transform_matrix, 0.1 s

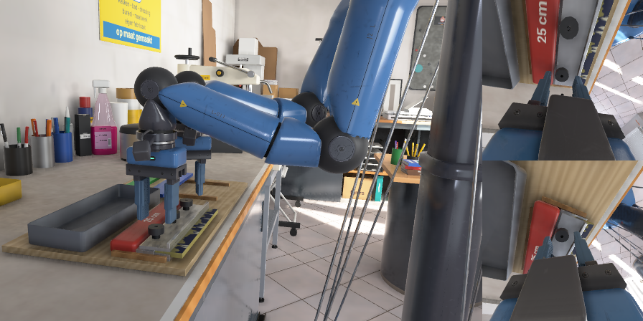R 449 76 82, 0 0 -100, -86 -52 0, 44. L 449 245 82, 0 0 -100, -100 5 0, 44. Camera 180 882 323, 18 -96 -20, -98 -19 4
right matrix: 0.517 -0.856 0.000 0.449 -0.856 -0.517 0.002 0.076 -0.002 -0.001 -1.000 0.082; gripper: 0.044
left matrix: -0.052 -0.999 0.003 0.449 -0.999 0.052 0.000 0.245 0.000 -0.003 -1.000 0.082; gripper: 0.044

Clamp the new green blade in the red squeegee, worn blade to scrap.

right matrix: 0.517 -0.856 0.000 0.450 -0.856 -0.517 0.002 0.076 -0.002 0.000 -1.000 0.067
left matrix: -0.052 -0.999 0.002 0.450 -0.999 0.052 0.000 0.247 0.000 -0.002 -1.000 0.068
